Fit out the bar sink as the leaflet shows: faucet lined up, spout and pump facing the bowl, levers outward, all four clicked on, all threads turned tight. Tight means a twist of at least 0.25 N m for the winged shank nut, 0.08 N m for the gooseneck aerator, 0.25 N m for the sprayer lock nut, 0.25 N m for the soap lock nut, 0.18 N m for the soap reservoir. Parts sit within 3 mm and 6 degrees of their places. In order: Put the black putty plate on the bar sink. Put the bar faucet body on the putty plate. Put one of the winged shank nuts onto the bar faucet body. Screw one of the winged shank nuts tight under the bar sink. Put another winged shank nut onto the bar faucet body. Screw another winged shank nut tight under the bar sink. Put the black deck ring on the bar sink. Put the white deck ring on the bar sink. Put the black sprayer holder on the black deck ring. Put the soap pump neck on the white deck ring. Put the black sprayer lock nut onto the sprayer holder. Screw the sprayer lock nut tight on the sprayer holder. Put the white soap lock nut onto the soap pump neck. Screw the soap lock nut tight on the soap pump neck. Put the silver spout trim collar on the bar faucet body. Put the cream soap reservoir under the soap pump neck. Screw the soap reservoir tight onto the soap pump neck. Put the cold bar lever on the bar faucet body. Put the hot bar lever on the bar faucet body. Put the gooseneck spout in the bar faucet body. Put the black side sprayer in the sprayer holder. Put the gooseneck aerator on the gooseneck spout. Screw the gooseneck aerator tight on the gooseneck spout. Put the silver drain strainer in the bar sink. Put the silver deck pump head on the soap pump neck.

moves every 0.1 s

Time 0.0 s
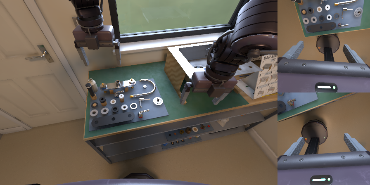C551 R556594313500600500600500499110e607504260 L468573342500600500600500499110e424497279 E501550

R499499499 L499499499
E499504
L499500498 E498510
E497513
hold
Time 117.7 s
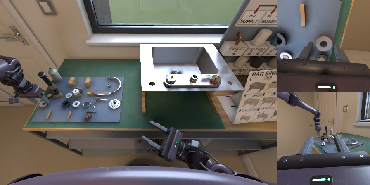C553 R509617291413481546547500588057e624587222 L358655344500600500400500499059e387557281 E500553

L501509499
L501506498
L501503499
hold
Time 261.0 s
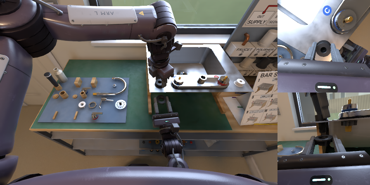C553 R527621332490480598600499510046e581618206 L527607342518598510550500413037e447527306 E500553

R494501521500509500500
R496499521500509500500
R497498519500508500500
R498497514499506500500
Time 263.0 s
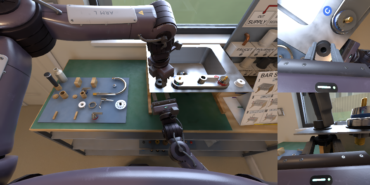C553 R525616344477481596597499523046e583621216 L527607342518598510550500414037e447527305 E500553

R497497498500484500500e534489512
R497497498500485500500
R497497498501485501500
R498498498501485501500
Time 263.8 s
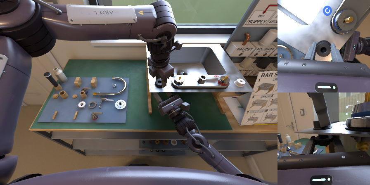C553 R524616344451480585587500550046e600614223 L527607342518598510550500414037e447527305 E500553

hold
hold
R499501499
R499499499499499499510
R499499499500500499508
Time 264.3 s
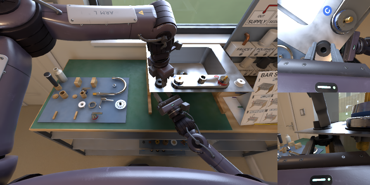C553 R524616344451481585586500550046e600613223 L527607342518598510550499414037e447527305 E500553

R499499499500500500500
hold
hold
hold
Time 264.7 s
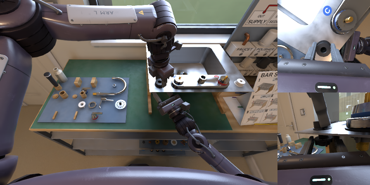C553 R524616344451481585586500550054e600613223 L527607342518598510550500413037e447527305 E500553

hold
R499499499500503500500
R500499499500506500500
R500498498500508500500
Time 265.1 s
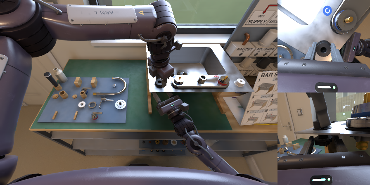C553 R524616344456481588589500545054e598614221 L527607342518598510550500413037e447527305 E500553

R499498498500511499500
R499498498500514499500
R500498498499515500500
R501497498499516500500
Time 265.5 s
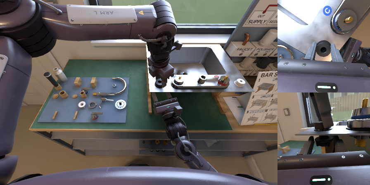C553 R525615343475482595597500525054e589619217 L527607342518598510550500413037e447527305 E500553

R501497498500516500500
R500498497500514500500
R500498497499512500500
R500498498499510500500
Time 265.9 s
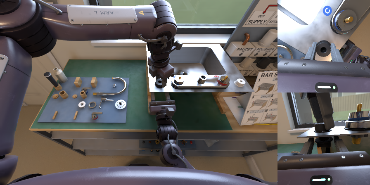C553 R526614342495483598600500505054e575623214 L527607342518598510550500413037e447527305 E500553

R499499498500507500500
R496499499
R494499501
R496498509
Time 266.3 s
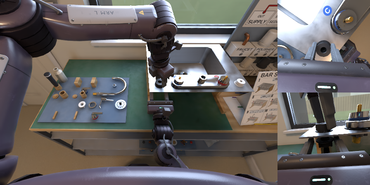C553 R525614343500483598600500500054e570624214 L527607342518598510550500414037e447527305 E500553

R496499518
R497499522
R498499521
R502499513
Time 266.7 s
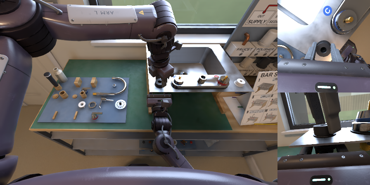C553 R524614352499482598600500501054e567626221 L527607342518598510550500413037e447527305 E500553

R508499502
R507499489
R502500479
R501500475
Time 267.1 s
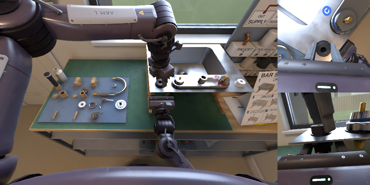C553 R527614347499483599600500501054e570625218 L528607342519598510550499413037e447527305 E500553

R500500477
R495499486e501498495
R491499496e495501503
R492499509e492504511
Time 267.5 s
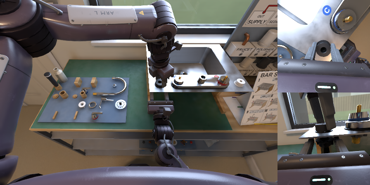C553 R525614343500483598600500500054e571624214 L527607342518598510550500413037e447527306 E500553

R495500518e492506517
R496500522
R498500521
R503499513
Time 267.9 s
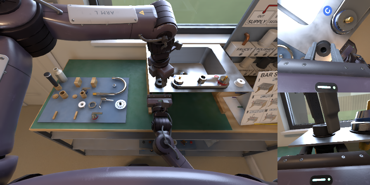C553 R525614352500482598600500500054e568626221 L527607342518598510550500414037e447527305 E500553

R507499503500500499500
R507499489
R502499481
R501499485
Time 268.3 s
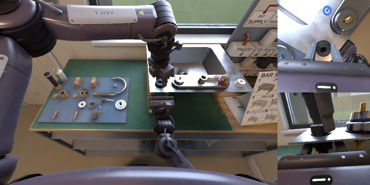C553 R527614348500483598600499500054e571625218 L528607342519598510550499413037e448527305 E500553

hold
hold
hold
R501499489
R500499481
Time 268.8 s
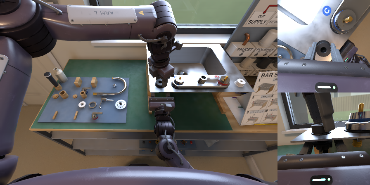C553 R527614346499483598600499500055e571624216 L528607342519598510550499413037e448527305 E500553

R496500485
R490500495
R491499509
R496499519
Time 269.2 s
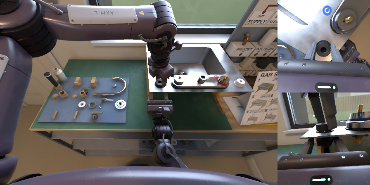C553 R524614344500482598600499500054e569624215 L527607342518598510550500413037e447527306 E500553

R498500522
R498500521
R502499513
R508499502
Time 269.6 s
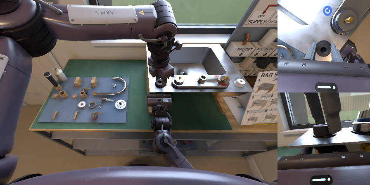C553 R525614352500482598600499500054e568626221 L528607342518598510550499413037e448527305 E500553

R507499489
R502499479
R501499476
R501500477
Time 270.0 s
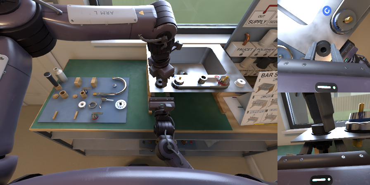C553 R527614346500483598600499500054e571624216 L528607342519598510550499413037e447527305 E500553

R495500485
R490499496
R491499509
R496499519
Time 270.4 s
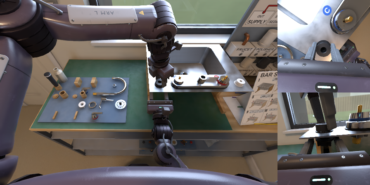C553 R525614344500482598600499500054e569624215 L527607342518598510550500414037e447527306 E500553

R496500523
R498500522
R503500512
R507499502
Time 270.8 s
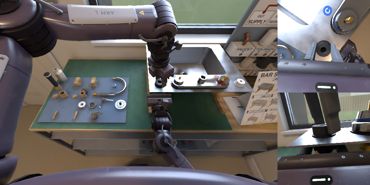C553 R525614352500482598600499500054e567626221 L527607342518598510550500414037e447527305 E500553

R506499489
R502499480
R501499476
R500499477
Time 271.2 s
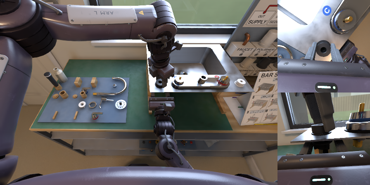C553 R527614346499483598600499500055e571624215 L528607342519598510550499413037e448527305 E500553

R496499485
R490500496
R491500509e494504513
R496499518
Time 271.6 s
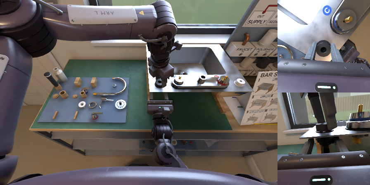C553 R525614344500482598600499500055e569624215 L527607342518598510550500414037e447527306 E500553

R497499522
R497500522
R503499513
R508499501
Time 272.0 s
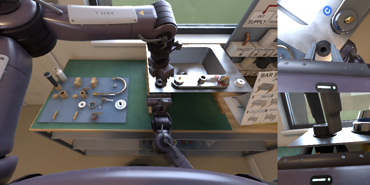C553 R524614352500482598600499500054e568626222 L527607342518598510550500413037e447527305 E500553

R508499489
R502500480
R501500476
R501499476
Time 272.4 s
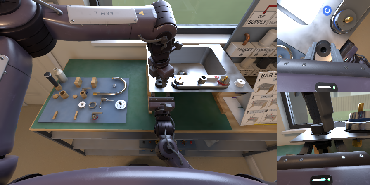C553 R527614346500483598600499500054e571624216 L528607342519598510550499413037e448527305 E500553

R498499485
R496499494
hold
hold
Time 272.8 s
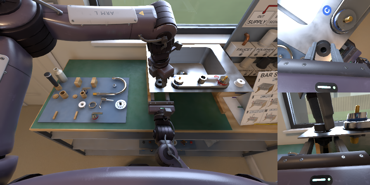C553 R526614342500483598600499500054e571624213 L527607342518598510550499413037e447527306 E500553

R498499500
hold
hold
hold
R499497499
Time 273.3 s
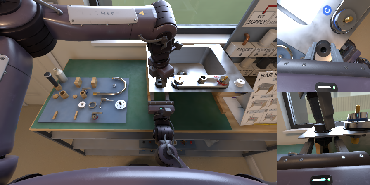C553 R526614342500483598600499500054e571624213 L527607342518598510550499413037e448527305 E500553

R499494499
R496495499
R494498501
R495500509
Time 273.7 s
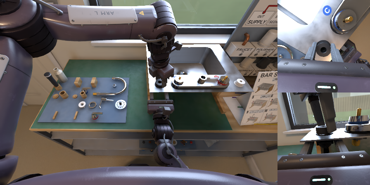C553 R525612343500482598600499500054e570624214 L527607342518598510550500414037e447527306 E500553

R496500518
R497500523
R497500522
R502500512
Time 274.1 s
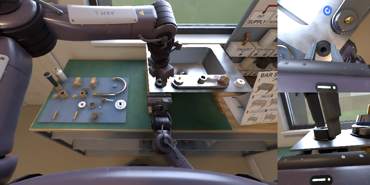C553 R525613352500482598600499500054e567626221 L527607342518598510550500414037e447527305 E500553

R508499501
R507499489
R502499480
R501499476
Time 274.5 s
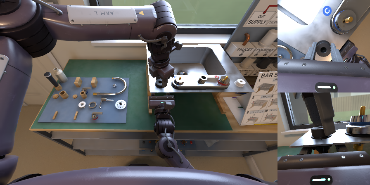C553 R527613347500483598600499500054e570625218 L528607342519598510550499413037e448527305 E500553

R500499476
R495500485
R491499496
R492499509
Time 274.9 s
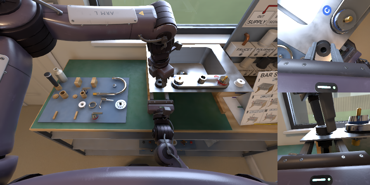C553 R525613343500483598600499500054e570624214 L527607342518598510550499413037e447527306 E500553

R496500518
R497500522
R498499521
R502499513
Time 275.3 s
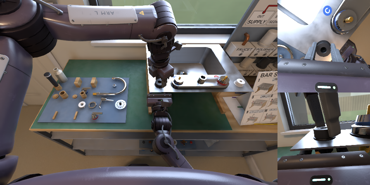C553 R525612352500482598600499500054e567626220 L527607342518598510550500414037e447527305 E500553

R507499502
R507500489
R502499480
R501499476
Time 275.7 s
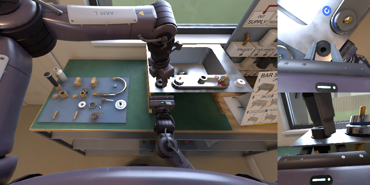C553 R527613347499483598600499500054e570625217 L528607342519598510550499413037e447527305 E500553

R500499477
R495499485
R491499496
R491500509
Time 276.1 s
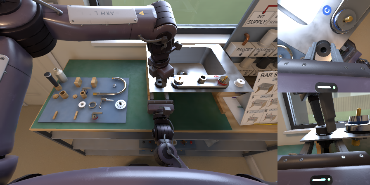C553 R525613343500482598600499500054e569624213 L527607342518598510550500414037e447527306 E500553

R496500518
R496500522
R498500522
R503499513e503503514
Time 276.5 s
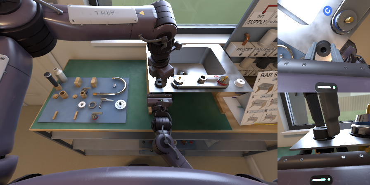C553 R525613352500482598600499500054e566626220 L527607342518598510550500414037e447527305 E500553

R507499502
R506499489
R502499480
R501498476
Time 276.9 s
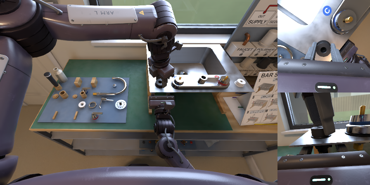C553 R527613347499483598600499500055e570625218 L528607342519598510550499413037e448527305 E500553

R500499477
R499499485
R496499494
R495499499
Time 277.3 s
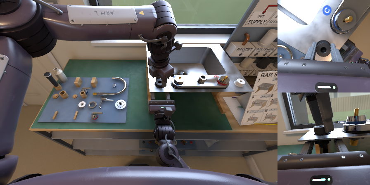C553 R526612342500483598600499500054e571623213 L527607342518598510550499413037e447527306 E500553

hold
hold
hold
R499499498495500500500
R499499497490500500500
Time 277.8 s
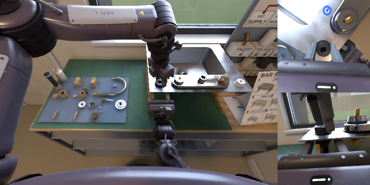C553 R526612342500486599600499500054e570623213 L527607342518598510550499413037e448527305 E500553

R499499497489500500500
R499499497490500500500
R496498498494500500500
R494499500
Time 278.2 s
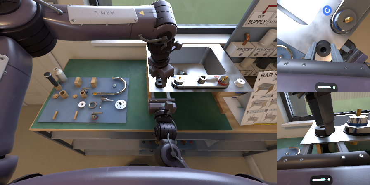C553 R525612341500500600600499500054e569623211 L527607342518598510550499413037e447527305 E500553

R495499507
R497499513
R498499516
R498499516
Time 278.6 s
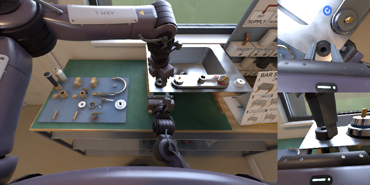C553 R525612345500499600600500500054e566625216 L527607342518598510550500414037e447527306 E500553

R502499510
R507499501
R506499492
R502499485
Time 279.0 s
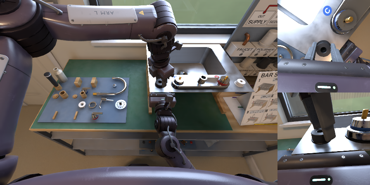C553 R527612348500500600600500500054e568625216 L528607342518598510550499413037e448527305 E500553

R500499481
R500499482
R496499489
R491499496
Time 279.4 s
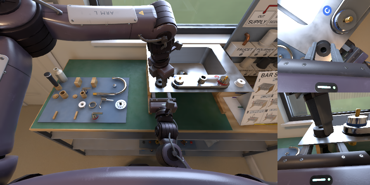C553 R527612342500500600600500500054e569623211 L528607342519598510550499413037e448527305 E500553

R492499506
R496499514
R498499516
R498499515
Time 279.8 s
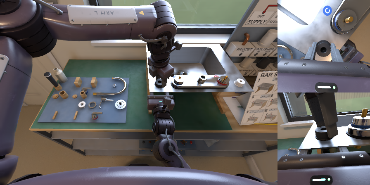C553 R525612346500499600600500500054e566625215 L527607342518598510550500414037e447527305 E500553

R502499510
R507499502
R506499492
R502499484
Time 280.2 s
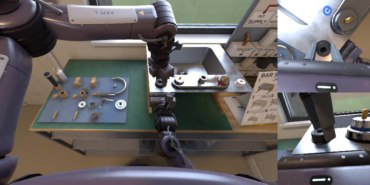C553 R527612348500500600600500500054e568625216 L528607342518598510550499413037e448527305 E500553

R500499481
R500499482
R496499488
R492499496
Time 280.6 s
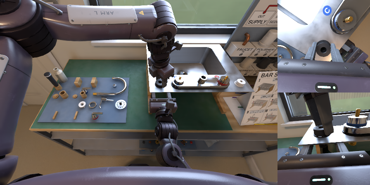C553 R527612342500500600600500500054e569623211 L528607342518598510550499413037e448527305 E500553

R492499506
R496499513
R498499509
R498499503
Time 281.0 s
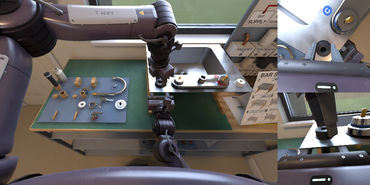C553 R525612345500499600600500500054e566625214 L527607342518598510550500414037e447527305 E500553

hold
hold
R497499507
R498499513
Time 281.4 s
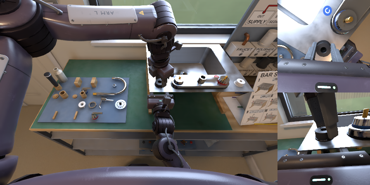C553 R525612347500499600600500500054e565625215 L527607342518598510550500414037e447527306 E500553

R502499509
R506499501
R506499492
R502499485
